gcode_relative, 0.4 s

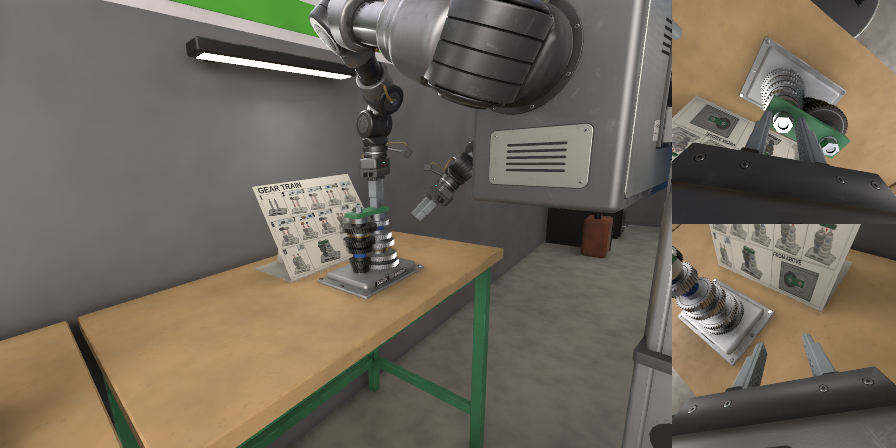R 568 -226 133, 43 57 -71, 80 -60 0, 51. L 531 -7 209, 0 0 -100, -44 90 0, 34. Base. Camera -150 630 358, 79 -57 -22, -60 -80 -6

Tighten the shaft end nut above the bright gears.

T2 G91 G1 X0.1 Y0.0 Z0.0 A0.0 B0.1 C48.2 S34.0
